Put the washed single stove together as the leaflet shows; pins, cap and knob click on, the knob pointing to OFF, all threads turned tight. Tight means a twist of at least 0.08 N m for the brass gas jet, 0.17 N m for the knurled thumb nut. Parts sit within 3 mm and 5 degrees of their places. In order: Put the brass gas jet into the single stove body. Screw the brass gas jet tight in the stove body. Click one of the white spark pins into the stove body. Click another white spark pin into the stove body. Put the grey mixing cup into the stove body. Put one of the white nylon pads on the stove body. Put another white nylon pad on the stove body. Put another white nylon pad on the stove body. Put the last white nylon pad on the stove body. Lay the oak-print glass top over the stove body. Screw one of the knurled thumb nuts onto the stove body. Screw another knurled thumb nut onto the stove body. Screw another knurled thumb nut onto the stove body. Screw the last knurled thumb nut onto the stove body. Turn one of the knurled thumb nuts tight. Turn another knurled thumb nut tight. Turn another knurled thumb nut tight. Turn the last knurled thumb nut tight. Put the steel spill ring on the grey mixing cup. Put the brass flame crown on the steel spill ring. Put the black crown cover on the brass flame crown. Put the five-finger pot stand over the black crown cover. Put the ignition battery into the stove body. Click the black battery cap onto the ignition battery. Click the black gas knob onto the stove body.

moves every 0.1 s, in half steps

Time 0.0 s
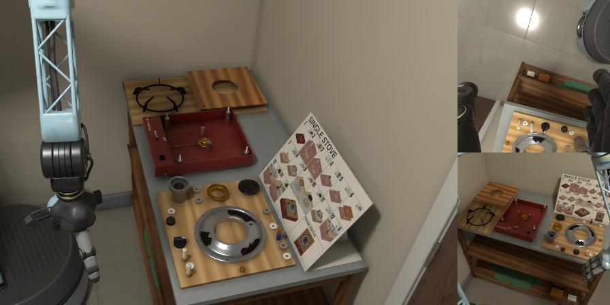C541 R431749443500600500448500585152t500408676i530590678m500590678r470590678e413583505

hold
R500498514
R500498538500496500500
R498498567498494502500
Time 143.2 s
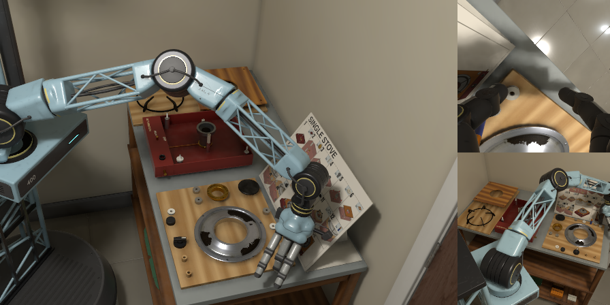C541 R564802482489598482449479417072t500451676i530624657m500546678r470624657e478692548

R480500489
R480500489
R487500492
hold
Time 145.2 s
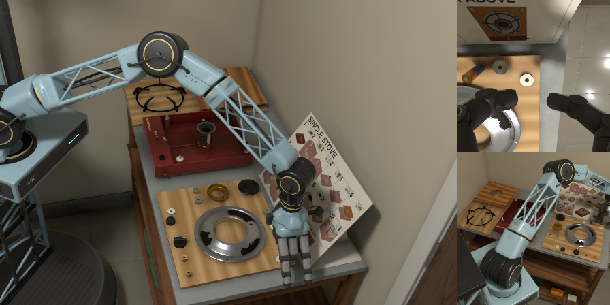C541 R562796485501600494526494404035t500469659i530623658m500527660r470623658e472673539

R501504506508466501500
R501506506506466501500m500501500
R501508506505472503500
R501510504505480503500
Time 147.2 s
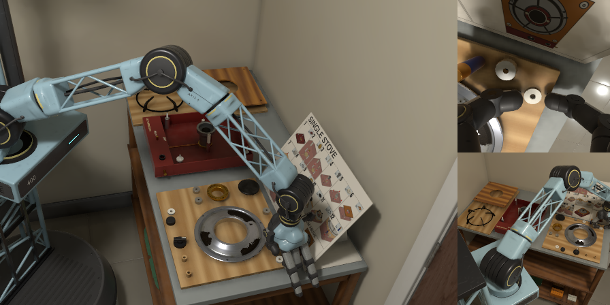C541 R562809486500600500553500415026t500475658i530625657m500523660r470625657e474679531

Rt500503500m500495500
Rt500503500m500495500
Rm500495500
Rt500504499m500495500
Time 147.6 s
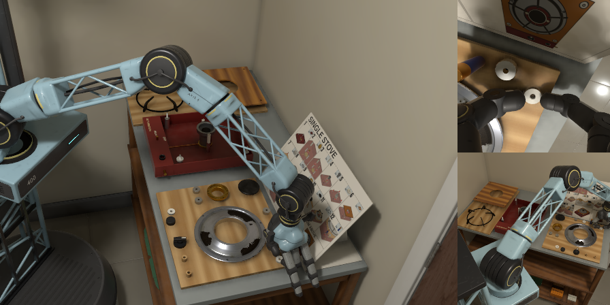C541 R562809486500600500553500415017t500477658i530625657m500518660r470625657e474679531

Rt500504499m500495500
Rt500500499m500499499
Rt500501499i500496503m500497498r500496503
Ri500493506r500493506
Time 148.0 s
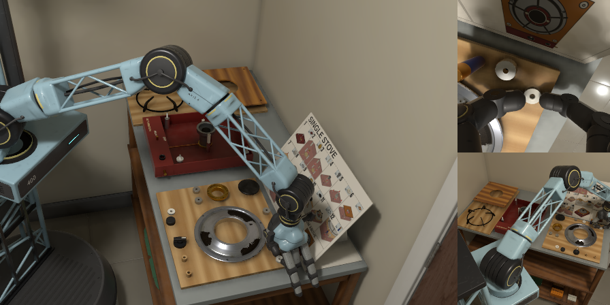C541 R562809486500600500553500415016t500477658i530622659m500517660r470622659e474679531

Rt500502499i500493506m500496499r500493506
R500498500i500494505r500494505
R500496500i500493505r500493505
R500486500
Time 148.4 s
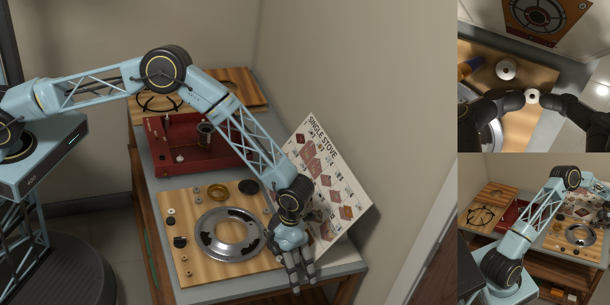C541 R562808486500600500553500415016t500477658i530614665m500517661r470614665e474678531

R500476500i500495503m500496498r500495503
R500470500
R500472500
R500482500
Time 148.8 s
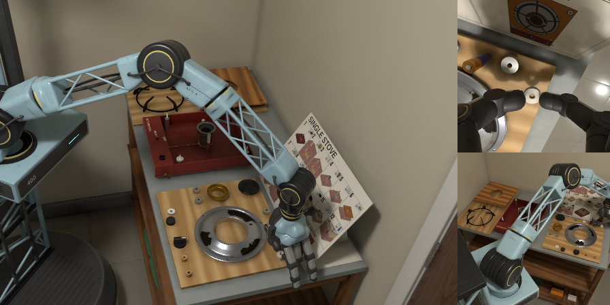C541 R562802486500600500553500415016t500477658i530611667m500517661r470610667e473675531

hold
R500500498500500502500
hold
hold
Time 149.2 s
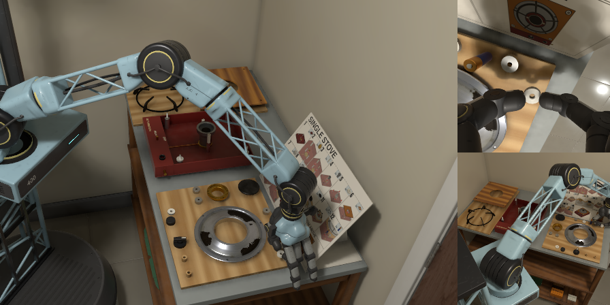C541 R562802486499600500553500415016t500477658i530610667m500517661r470610667e473675531

R498476502
R497452505500496500500
R486430516500488500500e476452518
R477424534500478500500e466436526
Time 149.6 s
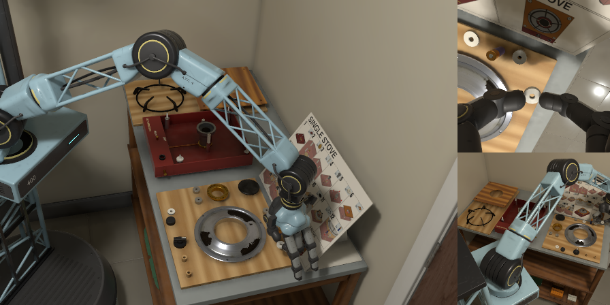C541 R560791489500600500559500419016t500477658i530610667m500517661r470610667e470669533

R461438559500460500500e456426531
R445464575500446500500e450426532
R441486588500440500500e452434532
R442494592500438502500e456442529
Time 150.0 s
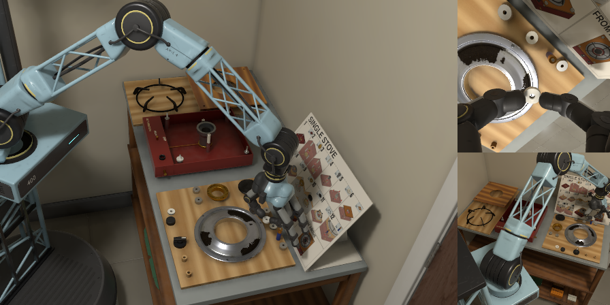C541 R549784506501600500586499449016t500477658i530610667m500517661r470610667e459653540

R444498594500434502500e460450527
R448500597500432502500
R453500601500432502500
R459500602500432502500
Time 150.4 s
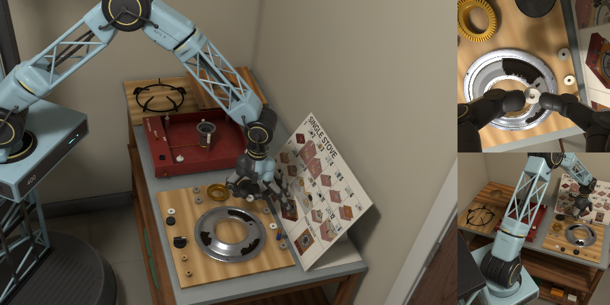C541 R538784527500600500600500499016t500477658i530610667m500517661r470610667e450643545

R465500603500430500500
R474500605500428500500
R481498608500426502500
R487500609500426502500
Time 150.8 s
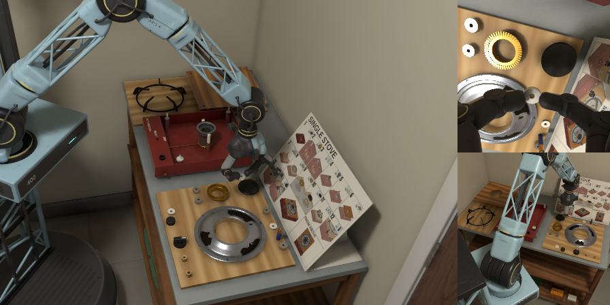C541 R532784551500600500585500553016t500477658i530610667m500517661r470610667e445638549

R495500608502426500500
R503500607502426500500
R511500608500426500500e512516524
R519500608500426500500e517524528
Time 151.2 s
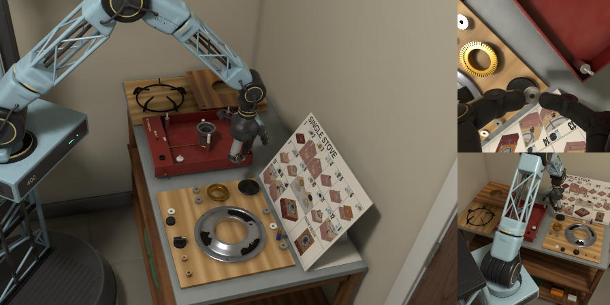C541 R533784575500600500543500590016t500477658i530610667m500517661r470610667e446640553

R523502606500430500500
R524506591502436500500
R521514570502450500500
R513518546502468500500
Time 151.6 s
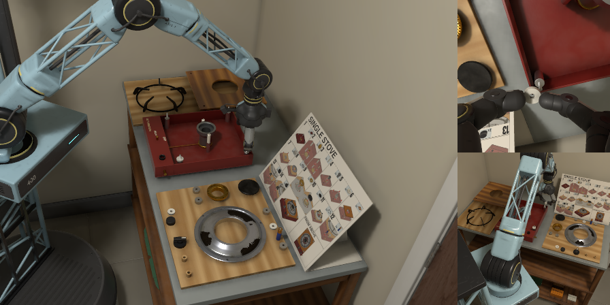C541 R538786593500600500500500600016t500477658i530610667m500517661r470610667e451647558

R506514523502486500500
hold
R500500498500500500500
hold
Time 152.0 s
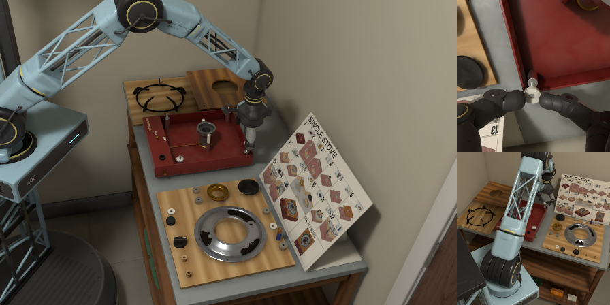C541 R538787595500600500496500600016t500477658i530610667m500517661r470610667e453649559

hold
R498512500
R498524500
R500532500
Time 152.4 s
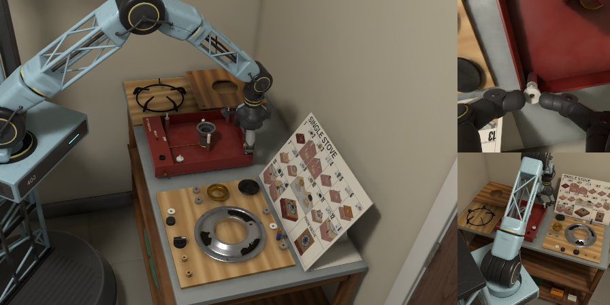C541 R538791595499600500497500600016t500477658i530610667m500517661r470610667e454650559

R500528500500500498500
R500522500
R500518500
R500512500
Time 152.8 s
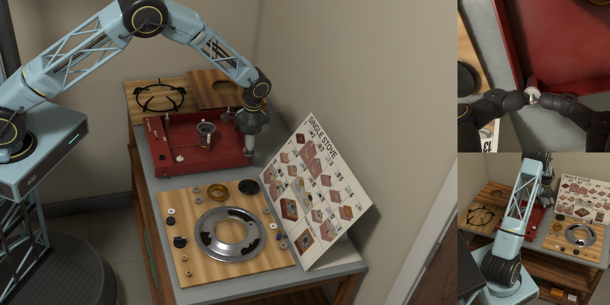C541 R538796595500600500497500600016t500477658i530610667m500517661r470610667e456653560

hold
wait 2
Rm500497498
Rt500501500m500499500
Rt500499500m500501500
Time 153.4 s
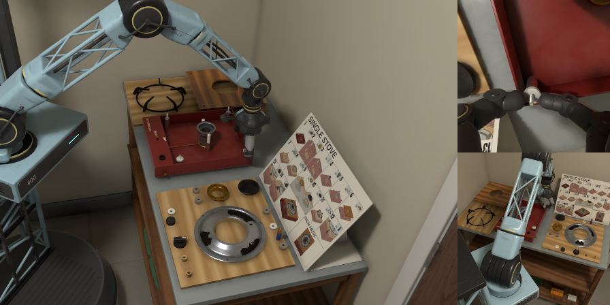C541 R538796595500600500497500600016t500477658i530610667m500517660r470610667e456653560

hold
Rt500498500m500502500
Rt500496500i500506496m500505500r500506496
Rt500495500i500510493m500507500r500510493
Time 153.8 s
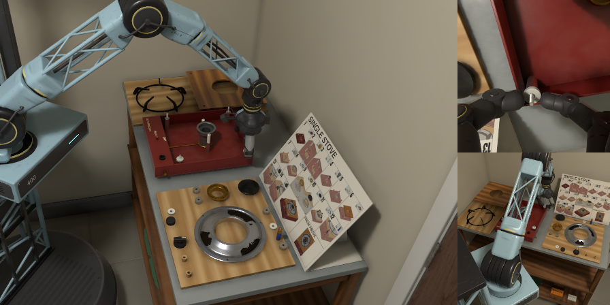C541 R538796595500600500497500600020t500476658i530612667m500519661r470611667e456653560

Rt500497500i500510493r500510493
Ri500508494r500508494
Ri500505496r500505496
R500496498
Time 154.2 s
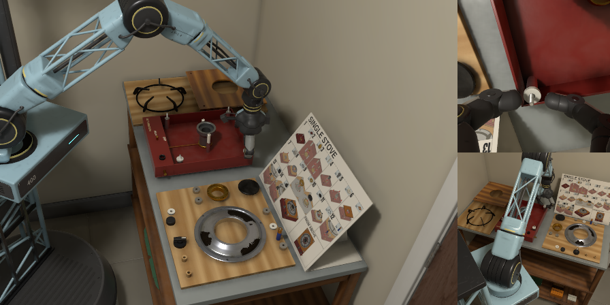C541 R538796595500600500497500600029t500473658i530623658m500524661r470623658e456653560

R500474498t500501500i500501499r500501499
R495450497500498500500t500500499i500501499m500501500r500501499
R478444477500490500500t500498500m500502500
R458452454500480500500t500498500
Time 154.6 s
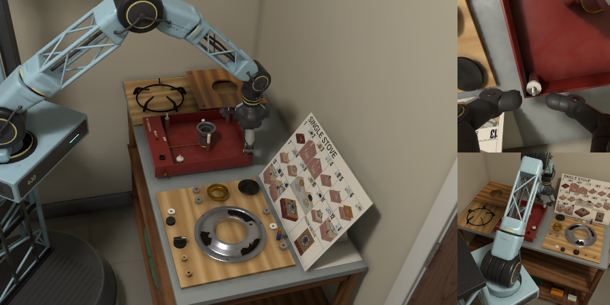C541 R536788593501600500493500600030t500473658i530624657m500525661r470624657e452647557

R439470433500472502500m500502499
R427488422498466502500e460448452
R424498419498464500500e460452450
R424500419500462500500e459456446
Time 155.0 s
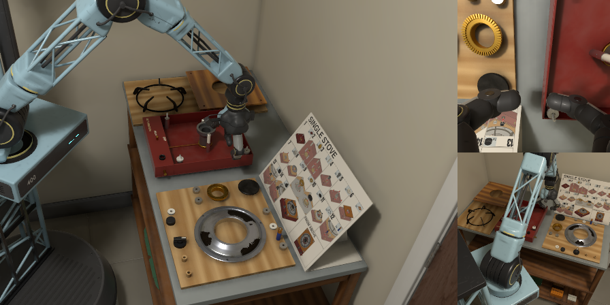C541 R522784577501600500469500595033t500471658i530624657m500527660r470624657e443635546

R424500415500462502500
R424500417500464502500
R424500419498464502500
R423500419498464502500
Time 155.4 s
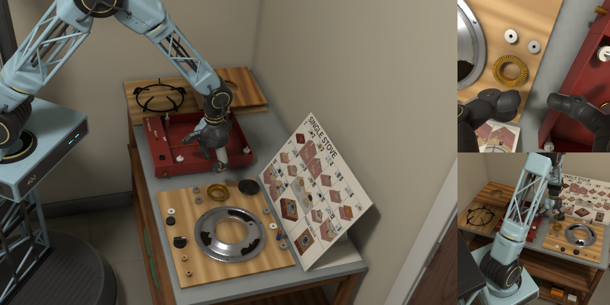C541 R505784559501600500443500582033t500471658i530624657m500527660r470624657e433627533

R424500419500464502500
R424500417500464502500
R424506417498464500500
R427514422498466500500
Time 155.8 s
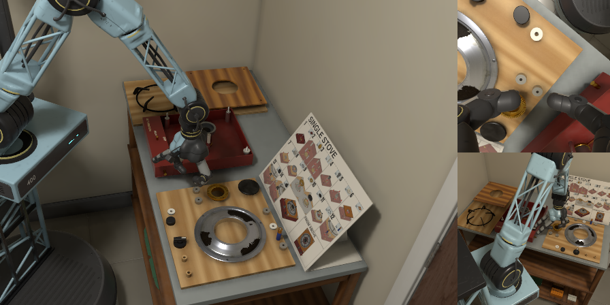C541 R488784541501600500423501563033t500471658i530624657m500527660r470624657e423621522

R437536433500470502500
R451560445500476502500
R473564468500486502500e537526490
R488552488e539524506
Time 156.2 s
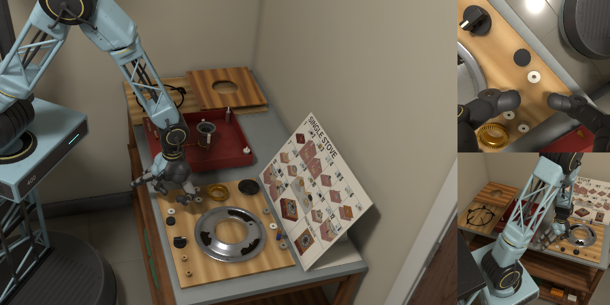C541 R478795529500600501412500548033t500471658i530624657m500527660r470624657e426623515

R495528497498500500500e525514506
R498510498
hold
hold
